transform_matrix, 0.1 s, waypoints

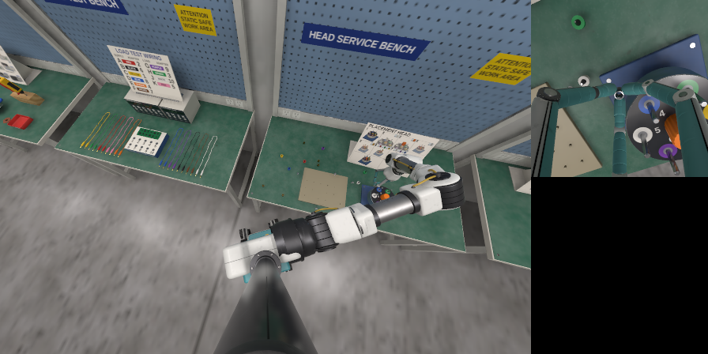R 203 -801 104, 1 -1 -100, -99 -11 0, 8, tips 0 -11 199, 9 5 199, -9 5 199. Base. Camera 28 -30 1179, 35 -9 -93, -26 -96 -1
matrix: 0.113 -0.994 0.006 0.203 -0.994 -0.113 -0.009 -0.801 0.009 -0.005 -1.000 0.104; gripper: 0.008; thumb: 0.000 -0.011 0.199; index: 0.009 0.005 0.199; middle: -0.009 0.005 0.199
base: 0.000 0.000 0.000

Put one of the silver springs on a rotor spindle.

matrix: 0.405 -0.914 -0.007 0.145 -0.914 -0.405 -0.023 -0.804 0.018 0.016 -1.000 0.171; gripper: 0.000; thumb: 0.000 -0.005 0.197; index: 0.001 0.000 0.196; middle: -0.001 0.001 0.196
base: 0.000 -0.001 0.001
